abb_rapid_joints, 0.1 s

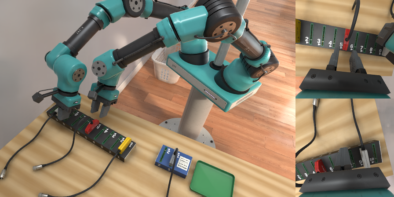R joints -6 65 54 158 -44 1, 847 -47 77, 35 10 -93, 27 -96 0, 0. L joints -17 56 77 123 -44 78, 730 13 88, 43 19 -88, 40 -92 0, 32. Camera 939 511 693, -48 -53 -70, -80 59 10
T_ROB_R: MoveAbsJ [-6.3,65.3,53.6,157.6,-43.6,0.8], vmax, fine, tool0;
T_ROB_R: g_MoveTo 0.0;
T_ROB_L: MoveAbsJ [-17.1,55.9,76.9,122.5,-44.2,77.7], vmax, fine, tool0;
T_ROB_L: g_MoveTo 31.5;

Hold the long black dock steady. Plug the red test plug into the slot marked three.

T_ROB_R: MoveAbsJ [-5.8,66.2,54.6,156.9,-41.8,1.4], vmax, fine, tool0;
T_ROB_L: MoveAbsJ [-16.6,57.1,76.0,122.1,-43.7,77.7], vmax, fine, tool0;
